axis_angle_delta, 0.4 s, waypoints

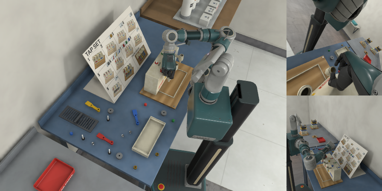R 204 -298 966, -1 0 -100, -18 98 0, 13, tips 18 27 107, 18 67 108, 6 44 73, -10 41 64, -22 40 58. Base. Camera 304 675 2042, 2 -60 -80, -99 -13 7

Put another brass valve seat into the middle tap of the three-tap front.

position: 0.0 0.0 1.6; gripper: 1.6; thumb: -0.1 -0.2 0.0; index: -0.1 0.2 0.0; middle: 0.0 0.0 0.0; ring: 0.0 -0.1 0.3; little: 0.1 -0.1 0.2
base: 0.0 0.1 0.0
